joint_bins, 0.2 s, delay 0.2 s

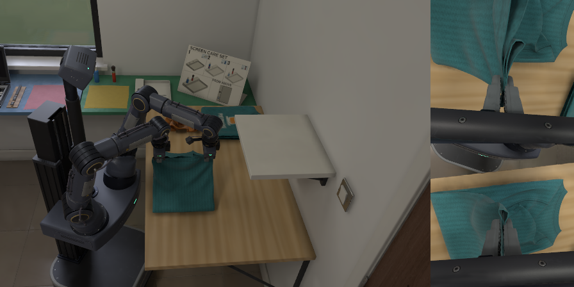R joints -37 23 22 91 -8 77 37, 289 90 1002, -10 22 -97, -38 89 24, 4. L joints -45 33 -39 69 -11 96 34, 478 172 1003, -10 22 -97, -40 89 24, 5. Torso joints 370. Base. Camera 780 -1074 2172, -16 75 -64, 95 28 9

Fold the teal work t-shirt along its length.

128 128 128 128 128 128 128 0 128 128 128 128 128 128 128 0 128 117 152 128
